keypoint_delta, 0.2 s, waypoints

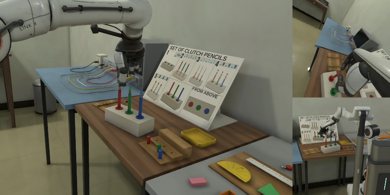R -78 245 854, -1 100 -1, -15 1 99, 6, tips 24 47 155, 25 87 157, 9 61 103, -14 58 90, -30 55 83. Camera 388, 2 32 95, 100 -6 0

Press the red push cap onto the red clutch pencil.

R502488498499500504500500495t500500500i500499500m500501502r500500503l501500501
